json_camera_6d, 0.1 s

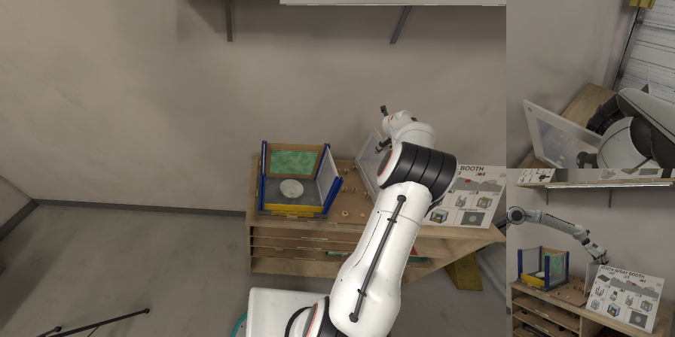R 649 -89 927, -3 36 93, 100 -1 4, 26, tips 21 43 176, 29 90 178, 6 90 177, -17 91 173, -39 94 156. Base. Camera 821, 0 -72 -70
{"arm": {"position": [0.649, -0.089, 0.927], "rotation": [-0.023, -0.934, 0.355, 0.999, -0.009, 0.041], "gripper": 0.026, "thumb": [0.021, 0.043, 0.176], "index": [0.029, 0.090, 0.178], "middle": [0.006, 0.090, 0.177], "ring": [-0.017, 0.091, 0.173], "little": [-0.039, 0.094, 0.156]}, "base": [0.000, 0.000, 0.000]}

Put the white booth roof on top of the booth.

{"arm": {"position": [0.649, -0.076, 0.938], "rotation": [-0.022, -0.934, 0.356, 0.999, -0.008, 0.039], "gripper": 0.026, "thumb": [0.021, 0.043, 0.176], "index": [0.029, 0.090, 0.178], "middle": [0.006, 0.090, 0.177], "ring": [-0.017, 0.091, 0.173], "little": [-0.039, 0.094, 0.156]}, "base": [0.000, 0.000, 0.000]}
